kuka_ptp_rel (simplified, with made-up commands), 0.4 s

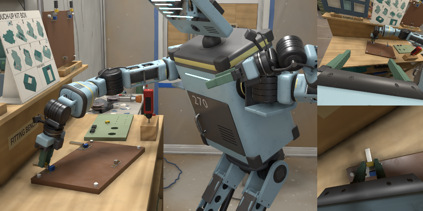R joints 107 10 -97 46 71 -79 88, 695 -182 46, 22 -25 -94, -75 -66 0, 26. L joints 110 117 -56 135 146 -49 -34, 330 332 398, 61 -69 -39, -75 -66 -1, 110. Torso joints 428. Base. Camera 1000 1214 600, -47 -85 -24, -87 49 0

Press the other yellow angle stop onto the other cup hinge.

R: PTP_REL {A1 2.32, A2 4.56, A3 1.42, A4 7.55, A5 0.50, A6 -3.52, A7 2.42}
R: GRIP(27.1)
L: PTP_REL {A1 -0.07, A2 -0.04, A3 0.14, A4 0.10, A5 -0.08, A6 0.07, A7 0.17}
